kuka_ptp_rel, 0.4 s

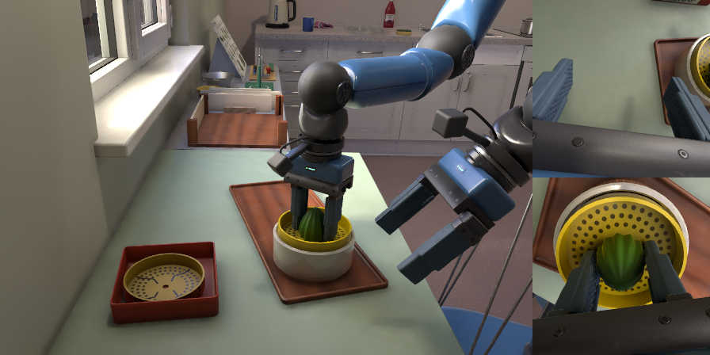R joints -36 36 58 0 -93 166, 532 115 777, 0 0 -100, 76 -64 0, 47. L joints 22 -13 127 17 -75 156, 469 300 858, 67 -5 -74, -7 -100 0, 94. Torso joints 629. Camera 675 752 1150, -9 -91 -41, -100 9 2

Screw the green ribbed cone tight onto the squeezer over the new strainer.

R: PTP_REL {A1 -0.01, A2 0.00, A3 -0.03, A4 0.02, A5 0.02, A6 0.41}
R: GRIP(62.0)
